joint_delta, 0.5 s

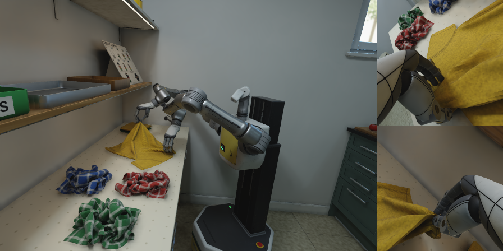R joints 91 88 -67 109 -107 64 -130, 629 -313 953, 27 0 -96, 96 -2 27, 0, tips 18 47 132, 22 64 135, 8 55 137, -11 53 131. L joints 124 14 -97 86 -76 97 -36, 470 -112 830, 0 0 -100, -57 -82 0, 54, tips 13 -16 134, 25 -86 135, 6 -86 135, -11 -87 131. Torso joints 460. Base. Camera 752 1070 1313, -31 -91 -26, -95 30 7

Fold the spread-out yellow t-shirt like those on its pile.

Rt504531483i499480491m498485491r500500500 L491494494503493492508499t500500500i500500500m500500500r500500500
